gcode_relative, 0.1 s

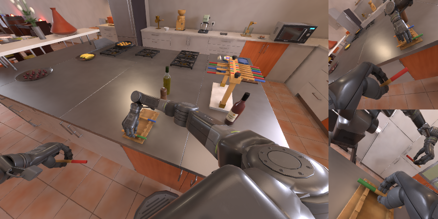R 472 -46 31, -12 15 -98, -64 74 19, 9, tips 15 34 125, 24 57 126, 6 58 126, -10 40 66, -22 39 60. L 402 239 141, 0 0 -100, -86 50 0, 7, tips 15 -36 124, 24 -58 125, 6 -58 125, -10 -43 55, -22 -42 51. Base. Head -28 45. Camera 64 -36 606, 62 -33 -71, -47 -88 0

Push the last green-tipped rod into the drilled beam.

T1 G91 G1 X0.1 Y-0.6 Z-0.8 A0.0 B0.0 C0.0 S0.0
T1 M100 (thumb) -0.1 4.5 -2.0
T1 M100 (index) -0.9 -1.7 -1.3
T1 M100 (middle) 0.1 -1.7 -1.1
T1 M100 (ring) 0.0 0.0 -3.1
T1 M100 (little) 0.0 0.0 -1.0
T2 G91 G1 X0.0 Y0.0 Z0.0 A0.0 B0.0 C0.0 S0.0
